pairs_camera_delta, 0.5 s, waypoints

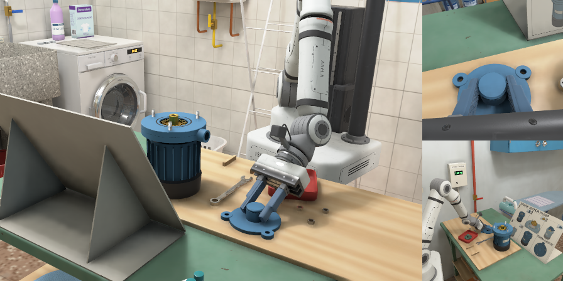R 89 142 927, -58 73 -36, -73 -26 63, 37. Base. Camera 493, 3 -94 -35

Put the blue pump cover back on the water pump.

position x=+2 y=-75 z=-28 grip=-10 | base forward=+0 left=+0 turn_left=+0.0
